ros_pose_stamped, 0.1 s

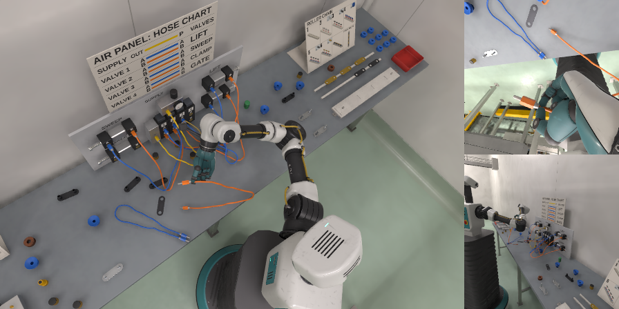R 378 -227 1233, 3 99 -14, 0 -14 -99, 0, tips 18 36 106, 19 51 108, 7 45 63, -10 43 56, -22 42 51. Base. Camera 276 141 2301, -1 -44 -90, -97 -22 11
pose: {position: {x: 0.3778, y: -0.2272, z: 1.2326}, orientation: {x: -0.755, y: 0.010, z: -0.011, w: 0.655}}
gripper: {position: 0.0000}
thumb: {thumb_x: 0.0181, thumb_y: 0.0361, thumb_z: 0.1057}
index: {index_x: 0.0192, index_y: 0.0512, index_z: 0.1081}
middle: {middle_x: 0.0067, middle_y: 0.0448, middle_z: 0.0626}
ring: {ring_x: -0.0102, ring_y: 0.0434, ring_z: 0.0557}
little: {little_x: -0.0220, little_y: 0.0418, little_z: 0.0507}
base: {forward: 0.0000, left: 0.0000, turn_left: 0.000}

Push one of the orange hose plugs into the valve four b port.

pose: {position: {x: 0.3538, y: -0.2466, z: 1.1694}, orientation: {x: -0.741, y: 0.074, z: 0.043, w: 0.666}}
gripper: {position: 0.0004}
thumb: {thumb_x: 0.0195, thumb_y: 0.0482, thumb_z: 0.0992}
index: {index_x: 0.0221, index_y: 0.0384, index_z: 0.0990}
middle: {middle_x: 0.0067, middle_y: 0.0446, middle_z: 0.0632}
ring: {ring_x: -0.0103, ring_y: 0.0437, ring_z: 0.0555}
little: {little_x: -0.0216, little_y: 0.0418, little_z: 0.0507}
base: {forward: -0.0001, left: -0.0002, turn_left: 0.000}
